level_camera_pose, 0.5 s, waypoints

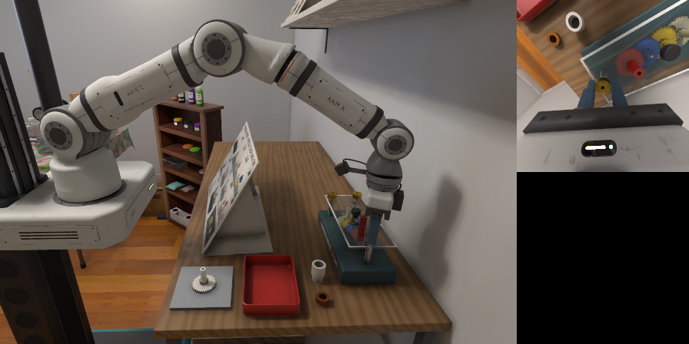R 261 395 576, -1 100 1, 38 0 93, 26. Base. Camera 1324, 0 39 92, 100 -1 0
R565599394499600501538500593026 B500500500

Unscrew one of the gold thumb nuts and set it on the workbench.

R562601379499600500596500529000
